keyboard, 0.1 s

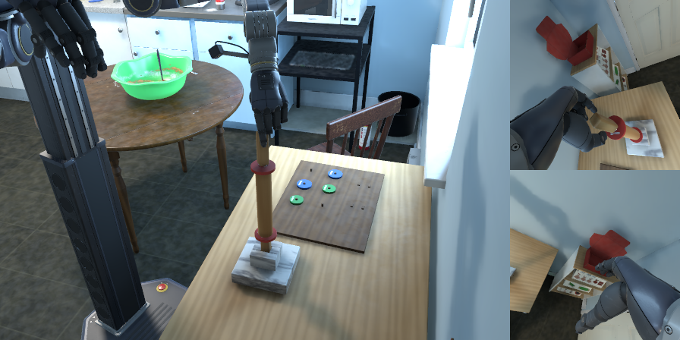R -264 214 605, 0 100 0, 84 0 -54, 96, tips 15 -12 123, 21 106 124, 4 106 125, -13 107 122, -28 104 102. L -4 513 896, 1 100 0, -9 0 100, 24, tips 15 -19 124, 15 -74 125, 6 -43 73, -10 -40 66, -21 -39 59. Base. Camera 933, -2 56 83, 100 4 0

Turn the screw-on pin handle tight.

L> a1 q7
